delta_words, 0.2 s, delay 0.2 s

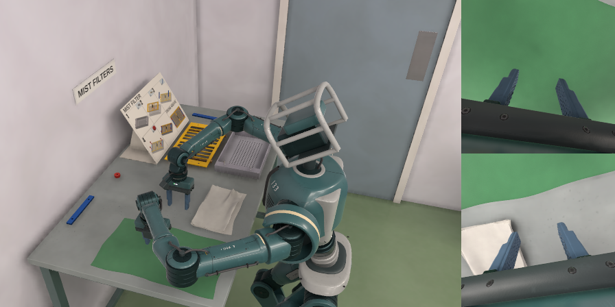R -179 1094 1227, -3 99 -10, -95 0 30, 60. L -234 1102 1033, 5 99 11, 95 -1 -30, 60. Base. Camera 1171, 1 57 82, 100 -2 0

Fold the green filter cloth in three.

R left 79 near 52 tipaway 0 L left 78 down 1 near 53 tipaway 0 B500500500
